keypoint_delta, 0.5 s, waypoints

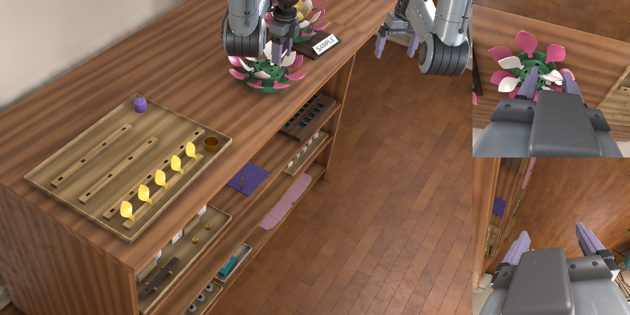R 537 895 1447, 0 100 0, 99 0 14, 94. L 195 928 1446, 4 100 -3, -54 0 -84, 50. Base. Camera 1071, 4 69 73, 100 -6 0

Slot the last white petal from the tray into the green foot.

R500500500499500500499500500 L521554528499499510505499482 B500500500
